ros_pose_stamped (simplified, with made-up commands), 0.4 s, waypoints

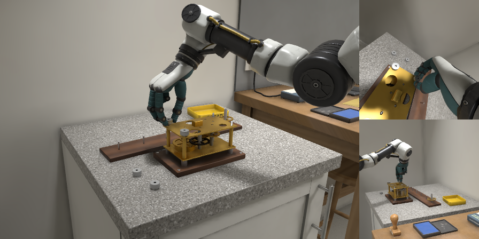R 573 -330 977, 0 -1 -100, 54 84 -1, 12, tips 14 34 124, 24 61 126, 6 59 125, -10 42 57, -22 41 51. Base. Camera 198 306 1227, 45 -83 -32, -88 -48 0
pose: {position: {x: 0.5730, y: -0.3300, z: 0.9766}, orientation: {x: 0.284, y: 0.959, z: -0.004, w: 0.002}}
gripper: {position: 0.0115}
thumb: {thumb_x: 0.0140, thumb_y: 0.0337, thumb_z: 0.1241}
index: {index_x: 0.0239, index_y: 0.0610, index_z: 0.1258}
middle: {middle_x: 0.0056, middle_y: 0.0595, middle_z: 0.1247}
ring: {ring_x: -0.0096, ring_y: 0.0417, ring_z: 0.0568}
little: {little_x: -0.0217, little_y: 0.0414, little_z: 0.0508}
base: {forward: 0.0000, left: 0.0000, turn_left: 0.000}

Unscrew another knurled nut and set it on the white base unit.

pose: {position: {x: 0.5732, y: -0.3288, z: 0.9805}, orientation: {x: 0.088, y: 0.996, z: 0.003, w: -0.003}}
gripper: {position: 0.0000}
thumb: {thumb_x: 0.0151, thumb_y: 0.0438, thumb_z: 0.1213}
index: {index_x: 0.0226, index_y: 0.0532, index_z: 0.1234}
middle: {middle_x: 0.0058, middle_y: 0.0556, middle_z: 0.1231}
ring: {ring_x: -0.0106, ring_y: 0.0425, ring_z: 0.0559}
little: {little_x: -0.0214, little_y: 0.0415, little_z: 0.0506}
base: {forward: -0.0001, left: -0.0001, turn_left: 0.000}
